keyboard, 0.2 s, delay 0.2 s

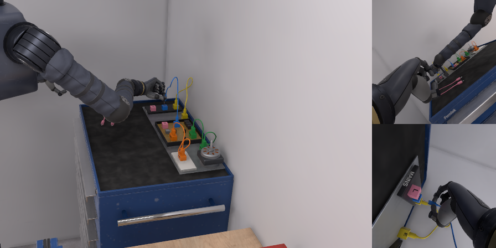R -35 767 1779, 92 38 7, -6 -5 100, 1, tips 17 35 106, 20 55 108, 7 46 62, -10 43 55, -22 42 50. L -432 718 1680, 74 67 -3, -67 74 4, 8, tips 17 -30 106, 18 -64 108, 6 -43 74, -10 -40 66, -21 -39 60. Base. Camera 841, 3 45 89, 100 -6 0

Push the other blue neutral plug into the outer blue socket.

R> d1 f7 i3 x1 thumb 1 1 0
